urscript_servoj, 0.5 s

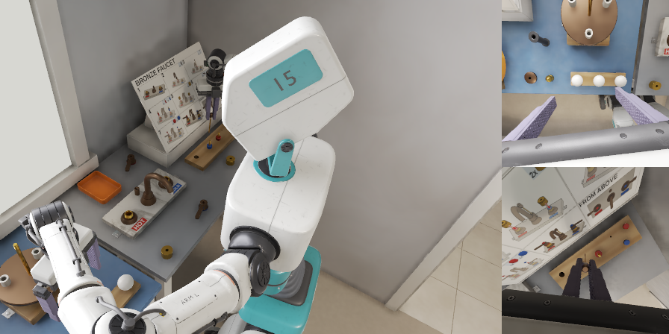R joints 112 78 -115 87 -86 86 -117, 434 -520 154, 2 -1 -100, -81 -58 -1, 14. L joints -32 121 35 111 114 -80 37, 404 338 231, 0 0 -100, 0 -100 0, 128. Torso joints 355. Base. Camera -2 649 1087, 14 -71 -69, -94 -32 14
servoj([1.9633, 1.3646, -1.9990, 1.5271, -1.5036, 1.5094, -2.0457]) # right
rq_move(226) # right
servoj([-0.5618, 2.1174, 0.6110, 1.9381, 1.9919, -1.3919, 0.6380]) # left
rq_move(0) # left
set_torso([0.355])
set_base([0.000, 0.000, 0.0000])

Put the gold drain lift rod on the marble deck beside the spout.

servoj([1.9519, 1.1076, -2.0028, 1.6648, -1.4201, 1.4555, -1.6765]) # right
rq_move(255) # right
servoj([-0.5595, 2.1170, 0.6119, 1.9370, 1.9938, -1.3945, 0.6367]) # left
set_torso([0.353])
set_base([0.000, 0.000, -0.0003])
